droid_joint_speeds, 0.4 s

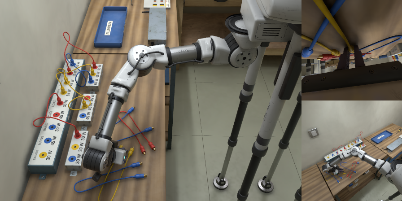R joints -9 94 -122 69 106 -109 -1, 671 228 836, -20 -71 -68, 96 -27 0, 14. Torso joints 662. Base. Camera 516 976 1804, 3 -73 -69, -100 -4 -1

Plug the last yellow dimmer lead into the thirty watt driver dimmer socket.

[0.20, 0.39, 0.18, 0.41, 0.09, 0.04, 0.37, 1.00, -0.001, 0.000, 0.000, 0.000]
